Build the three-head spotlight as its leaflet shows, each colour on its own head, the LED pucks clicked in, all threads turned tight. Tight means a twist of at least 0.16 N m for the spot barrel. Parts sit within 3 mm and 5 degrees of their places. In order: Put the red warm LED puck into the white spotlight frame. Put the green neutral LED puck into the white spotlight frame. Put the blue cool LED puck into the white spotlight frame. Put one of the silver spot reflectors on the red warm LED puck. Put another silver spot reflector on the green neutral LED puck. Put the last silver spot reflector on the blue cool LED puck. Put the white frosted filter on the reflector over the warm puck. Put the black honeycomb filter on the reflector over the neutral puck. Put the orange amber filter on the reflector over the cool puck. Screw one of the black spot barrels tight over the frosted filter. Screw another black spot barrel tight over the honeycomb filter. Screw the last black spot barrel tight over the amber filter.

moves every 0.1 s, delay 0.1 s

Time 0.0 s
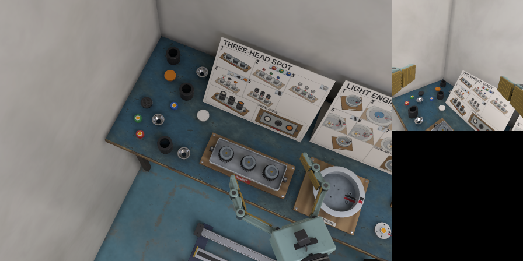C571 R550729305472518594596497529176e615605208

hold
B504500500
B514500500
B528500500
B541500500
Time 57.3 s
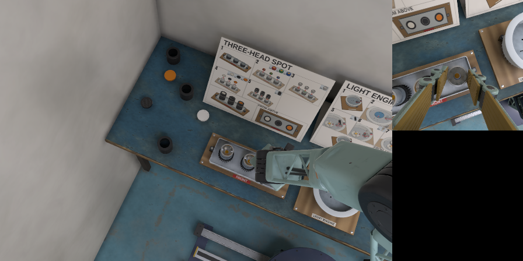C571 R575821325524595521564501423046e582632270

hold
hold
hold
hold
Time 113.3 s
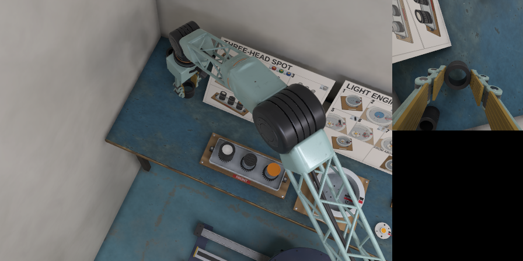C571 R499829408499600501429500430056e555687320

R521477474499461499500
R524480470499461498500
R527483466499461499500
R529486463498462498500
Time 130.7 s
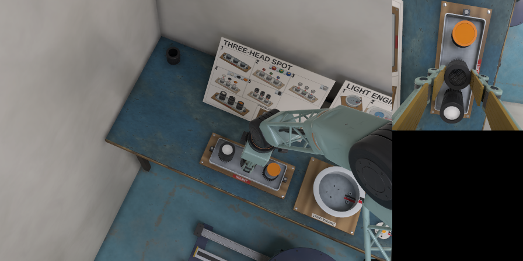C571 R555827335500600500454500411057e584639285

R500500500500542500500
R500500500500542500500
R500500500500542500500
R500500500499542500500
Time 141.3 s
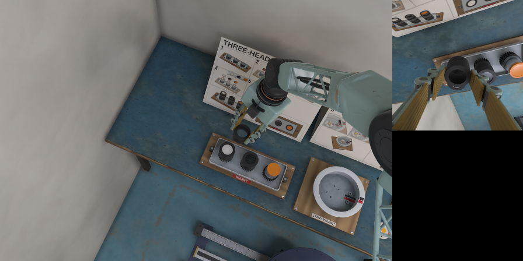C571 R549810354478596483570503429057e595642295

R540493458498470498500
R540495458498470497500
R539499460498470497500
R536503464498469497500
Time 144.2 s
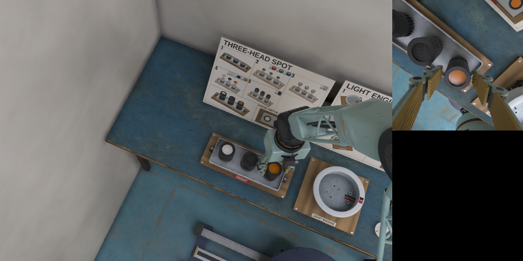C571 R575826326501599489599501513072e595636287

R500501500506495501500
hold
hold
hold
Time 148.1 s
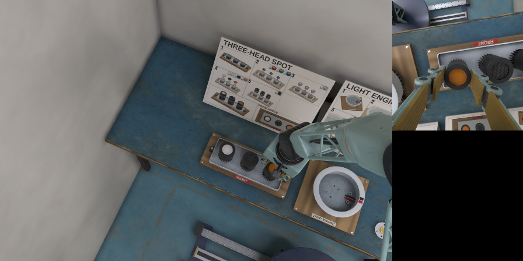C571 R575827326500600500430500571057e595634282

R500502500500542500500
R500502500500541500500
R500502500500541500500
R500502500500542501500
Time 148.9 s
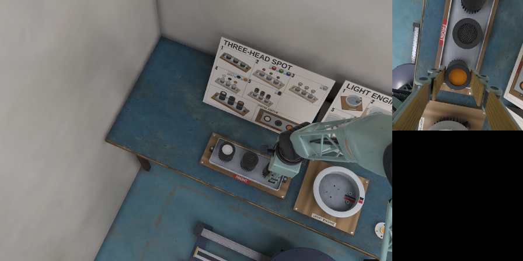C571 R575827326500600500541500591057e595634282

R500502500500539500511
R500502500500525500500
hold
hold
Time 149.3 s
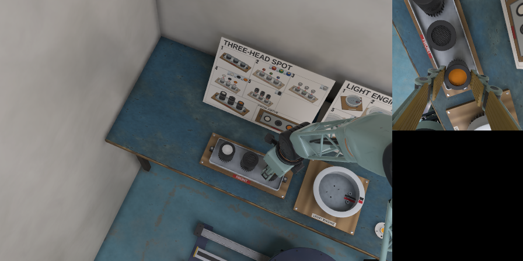C571 R575827326500600500581500559057e595634282

R500500500
hold
R500500500500497500500
R500500500500483500500
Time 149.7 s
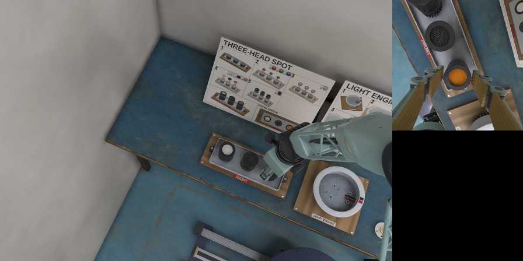C571 R575827326500600500581500558068e595634283

R500499500500467500500
R500498500500459500500
R500499500500458500500
R500500500500457500500
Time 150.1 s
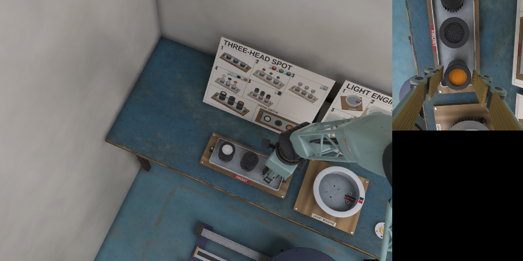C571 R575827326500600500553500585068e595634282

R500501500500457500500
R500500500500458500500
R500500500500458500500
R500500500500458500500
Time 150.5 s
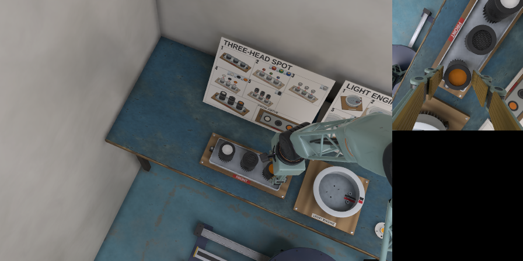C571 R575827326500600500493500600068e595634282

R500500500500458500500
R500500500500458500500
R500500500500458500500
R500500500500457500500
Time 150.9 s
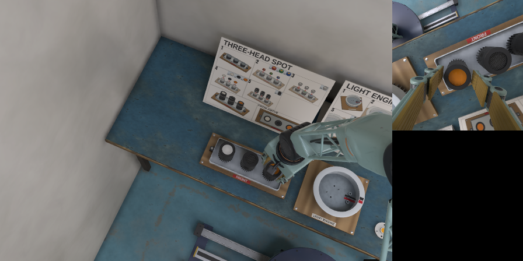C571 R575827326500600500436500577068e595634282

R500500500500457500500
R500500500500458500500
R500500500500458500500
R500500500500458500500
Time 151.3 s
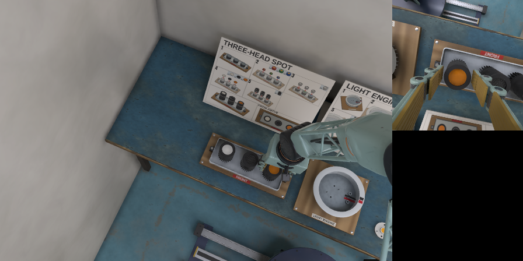C571 R575827326499600500403499525068e595634283

R500500500500458500500
R500500500500458500500
R500500500501457500500
R500500500501458500500
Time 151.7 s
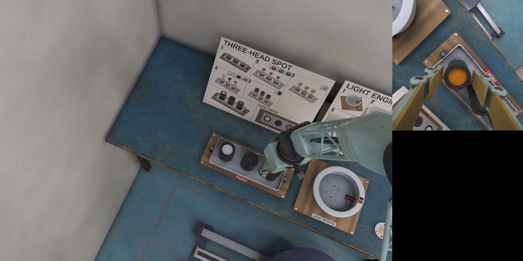C571 R575827326499600500407499464068e595634283

R500500500500458500500
R500500500500458500500
R500500500500468500500
R500500500500485500500
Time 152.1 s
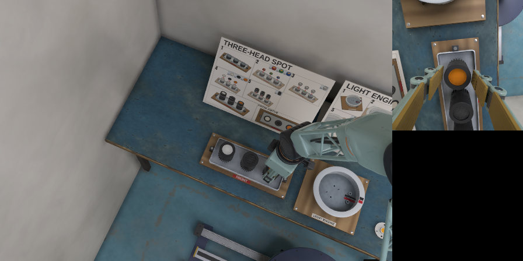C571 R575827326499600500445500416068e595634282

hold
R500500500500501500482
hold
hold
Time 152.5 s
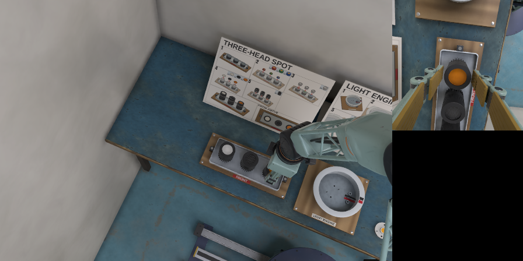C571 R575827326499600500457500410068e595634283

hold
hold
hold
R500500500500517500500
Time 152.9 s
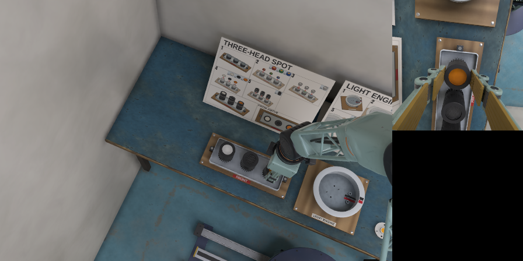C571 R575827326499600500456500410057e595634283

R500501500500534500504
R500501500500542500500
R500501500500543500500
R500501500500543500500
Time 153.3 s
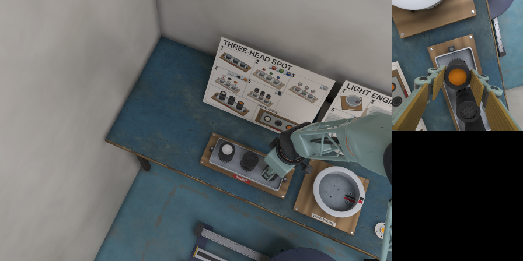C571 R575827326499600500420500440057e595634282

R500501500500542500500
R500501500499542500500
R500501500499542500500
R500501500500543500500
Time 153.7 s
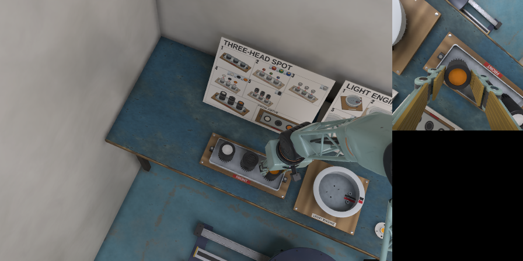C571 R575827326500600500400500498057e595634283

R500501499501543500500
R500501499500542500500
R499501500499542500500
R499501500499542500500
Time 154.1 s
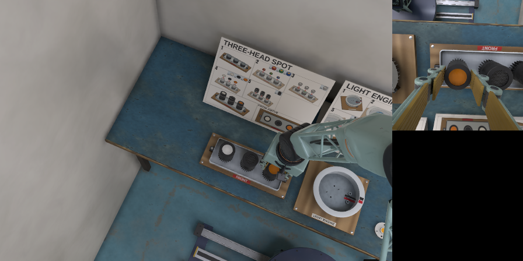C571 R575827326500600501417500556057e595634282

R500501500500543500500
R500500500500543501500
R500500500500543501500
R500500500500542500500
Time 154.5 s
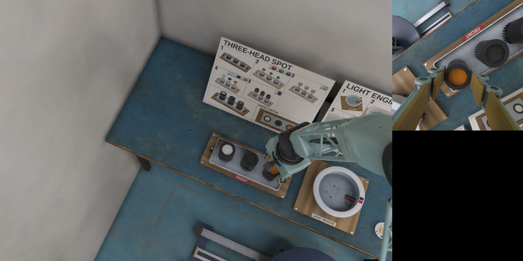C571 R575827326500600500466500594057e595634283

R499500500500542500500
R499500500500542500500
R500501500500543501500
R500501500500542500500
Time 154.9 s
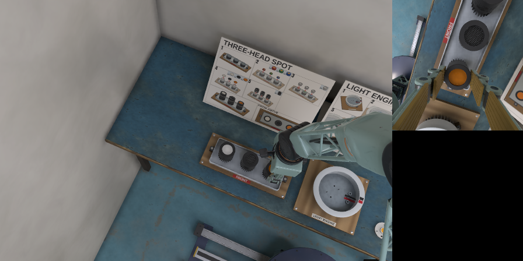C571 R575827326500600500527500596057e595634283

R500501500500542500500
R499501500500542500511
R500501500500532500500
R500501500500515500500
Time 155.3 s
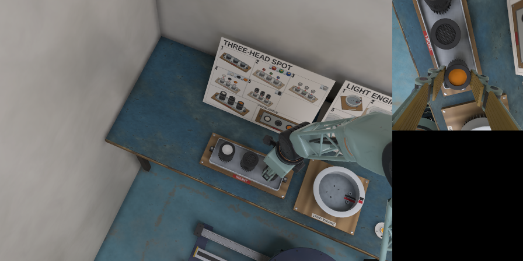C571 R575827326500600500577500563057e595634283

hold
hold
hold
R500499500
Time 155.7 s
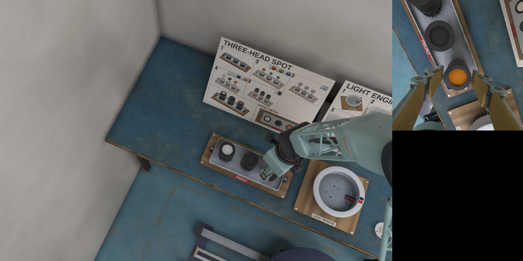C571 R575827326500600500581500558068e594634283

R500499500500489500500
R500500500500473500500
R499500500500461500500
R500500500500457500500
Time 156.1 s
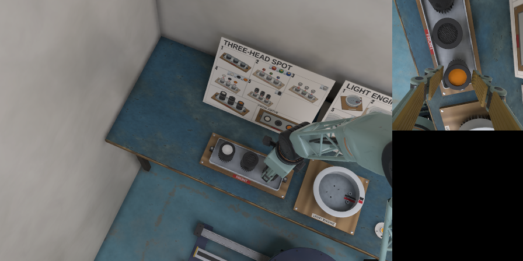C571 R575827326500600500564500576068e595634283

R500500500500457501500
R500500500500458501500
R500500500500458500500
R500500500500458500500
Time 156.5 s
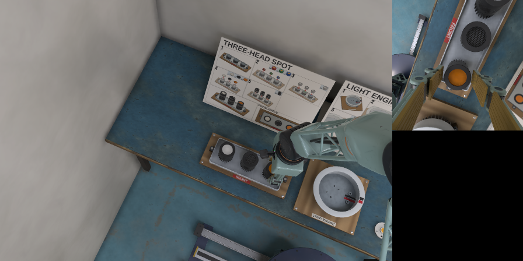C571 R575827326499600500507500600068e595634283

R500500500500458500500
R500500500500457500500
R500500500500457500500
R500500501500458500500
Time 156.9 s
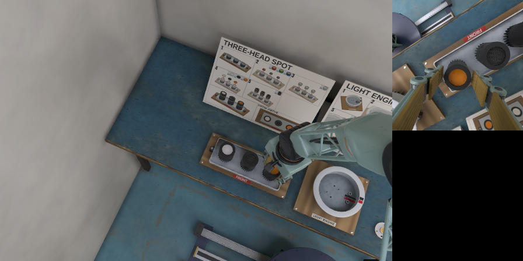C571 R575827326500600500447500585068e595634283

R500500500500458500500
R500500500500458500500
R500500500500458500500
R500500500500458500500
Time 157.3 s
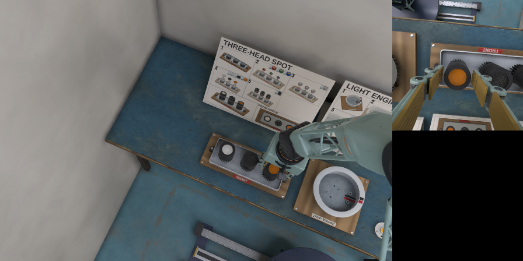C571 R575827326500600500408500539068e595634283

R500500500501457500500
R500500500501457500500
R500500500500458500500
R500500500500458500500
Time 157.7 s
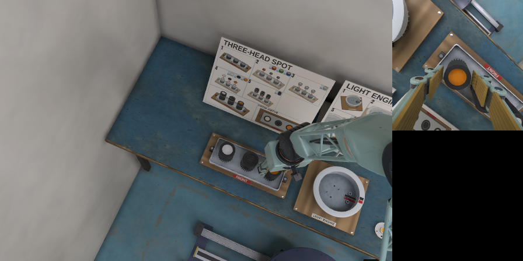C571 R575827326500600500403500477068e595634283

R500500500500458500500
R500499499500458500500
R500500500500458500500
R500500500500463500500
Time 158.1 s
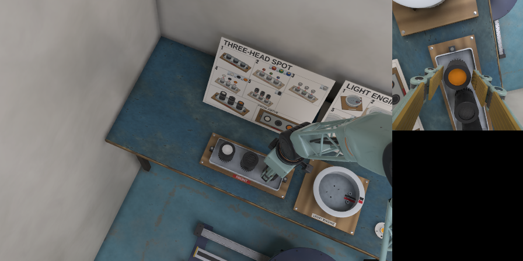C571 R575827326500600500434500425068e595634283

R500500500500478500500
hold
hold
R500500500500500500482
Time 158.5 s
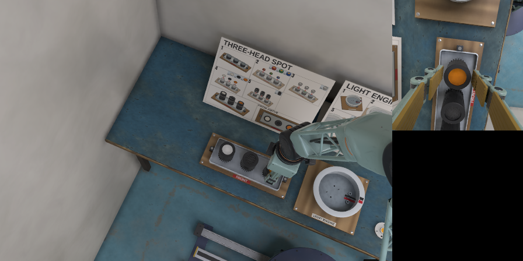C571 R575827326500600500457500410068e595634283

hold
hold
hold
hold
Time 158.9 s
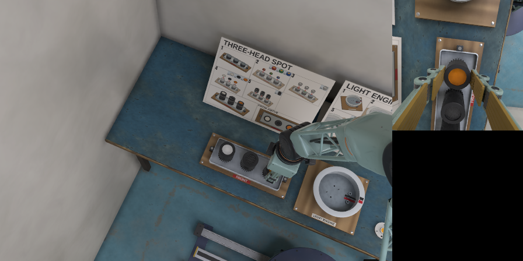C571 R575827326500600500457500410057e595634283

hold
R500500500500506500500
R500501500500521500500
R500501500500535500500
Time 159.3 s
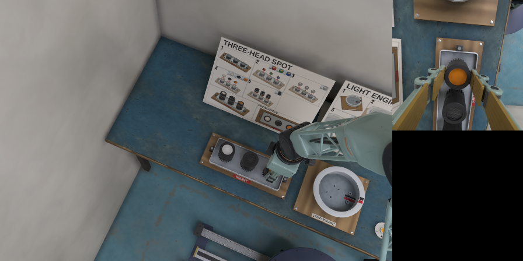C571 R575827326500600500451500413057e595634283

R500501500500541500500
R500501500500542500500
R500501500500542500500
R500500499500543500500
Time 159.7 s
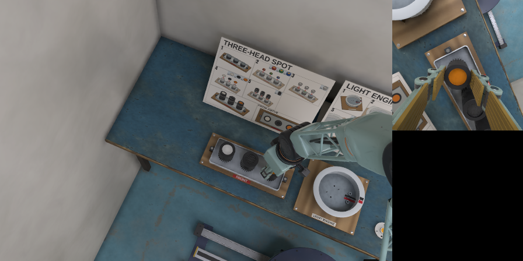C571 R575827326500600500411500455057e595634283

R500500499500543500500
R500500499499542500500
R500500500499542500500
R500500500499542500500
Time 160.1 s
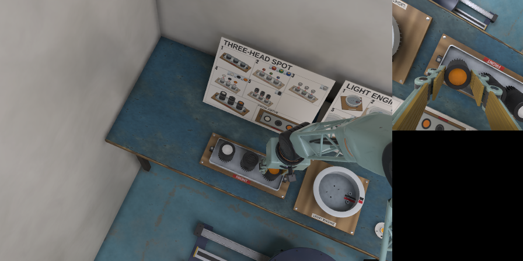C571 R575827326500600500401500514057e595634283

R500500499500542500500
R500500499500542500500
R499500499500542500500
R499500500500542500500
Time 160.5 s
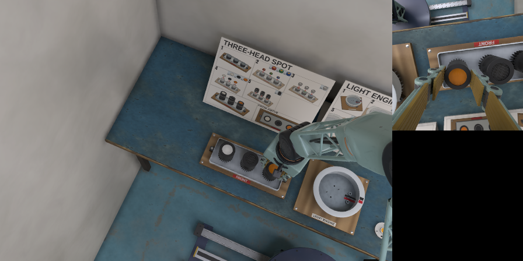C571 R575827326500600500428500569057e595634283

R499500500500542500500
R499500500500542501500
R499500500500542501500
R499500500500542501500
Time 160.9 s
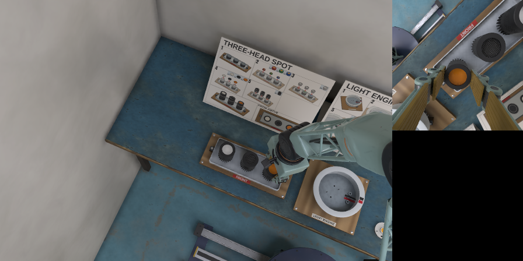C571 R575827326500600500481500598057e595634283

R499500500500542500500
R499500500500542500500
R499500500500542500500
R499500500500540500500
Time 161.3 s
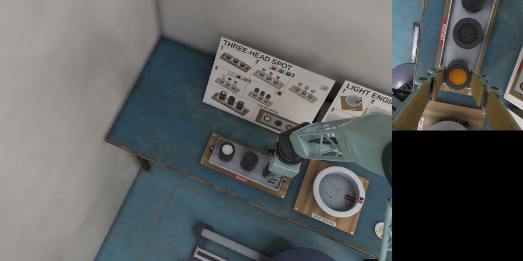C571 R575827326500600500541500591057e595634283

R500501500500536500500
R500501499504530501500
R501500500500521500500
R500500500499510500500
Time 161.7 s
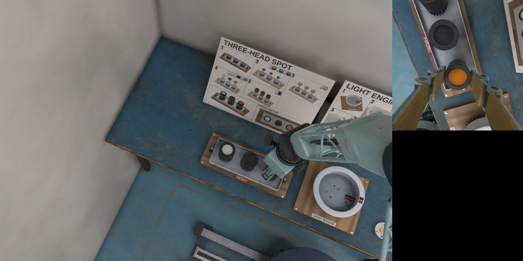C571 R575827326500600501579500562057e595634283

hold
hold
R500500500500501500515
hold
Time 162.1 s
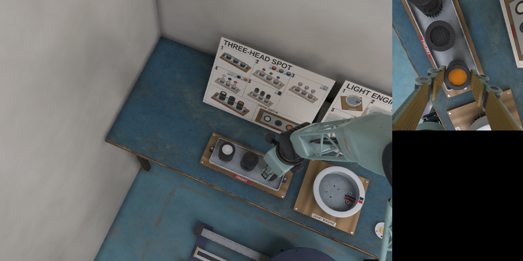C571 R575827326500600500581500559057e595634283

hold
hold
hold
R500493500
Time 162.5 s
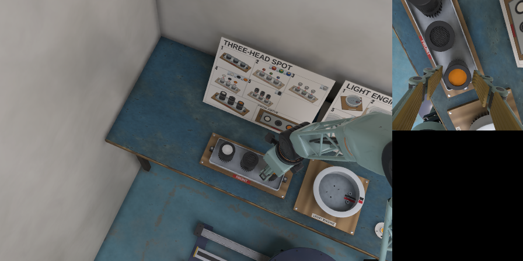C571 R575827326500600500581500558072e595634283

R500484500
R500472499
R501463497500500500520
R504456492
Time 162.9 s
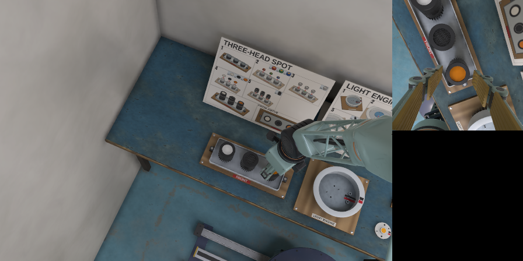C571 R575819326500600500581500558072e597631277

R507454487
R509459484
R509464483
R507475487
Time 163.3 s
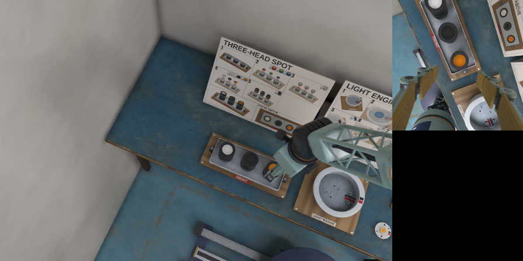C571 R578801320499600501581500558092e605621259

R504484491
R502493496
hold
hold
